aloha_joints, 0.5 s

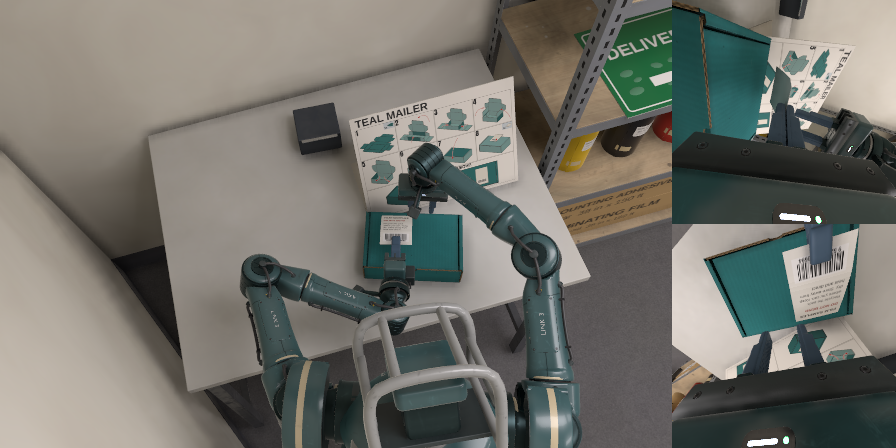R joints 106 -1 -107 51 -66 87 -131, 561 12 978, 1 0 -100, -1 100 0, 36. L joints 80 28 -105 129 -3 -102 13, 477 68 953, 97 2 -24, 24 2 97, 0. Torso joints 337. Base. Camera -157 45 2324, 44 11 -89, 9 -99 -8
[1.390, 0.482, -1.826, 2.250, -0.055, -1.786, 0.234, 0.00, 1.855, -0.023, -1.876, 0.887, -1.160, 1.514, -2.292, 0.33, 0.337, 0.000, 0.000, 0.000]

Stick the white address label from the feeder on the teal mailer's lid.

[1.348, 0.286, -1.799, 2.167, -0.065, -1.874, 0.207, 0.00, 1.855, -0.022, -1.875, 0.888, -1.159, 1.513, -2.292, 0.33, 0.337, 0.000, 0.000, 0.000]
